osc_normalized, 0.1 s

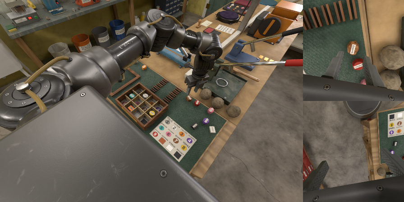R 326 -208 416, 0 0 -100, 0 100 0, 110. L 616 194 96, 0 0 -100, 89 -46 0, 41. Base. Head 42 55. Camera 103 49 687, 42 38 -82, 67 -74 0

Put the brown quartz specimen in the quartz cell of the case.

[0.000, 0.000, 0.000, 0.000, 0.000, 0.000, -1.00, 0.000, 0.000, 0.000, 0.000, 0.000, 0.000, 0.25, 0.000, 0.000, 0.000, 0.000, 0.000]
